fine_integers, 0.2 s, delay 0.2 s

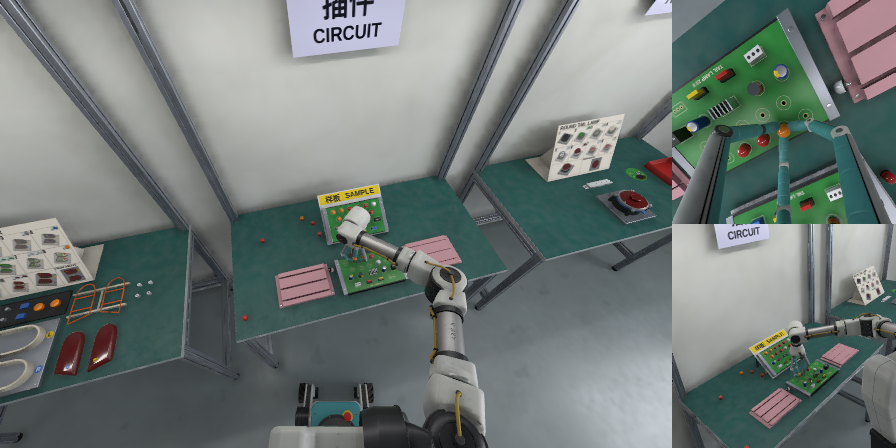R 661 -83 799, -1 -2 -100, 71 70 -3, 12, tips 0 -13 199, 11 6 199, -11 6 198. Base. Camera 77 -5 1881, 58 0 -81, 0 -100 0
66072,-8301,79872,-12136,-28930,427,1250,0,-1269,19862,1108,570,19851,-1128,605,19821,0,0,0

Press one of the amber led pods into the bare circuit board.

66075,-8335,79467,-12140,-28943,443,4370,0,1813,18561,-2936,-1810,17442,2817,-1726,17461,2,-2,1
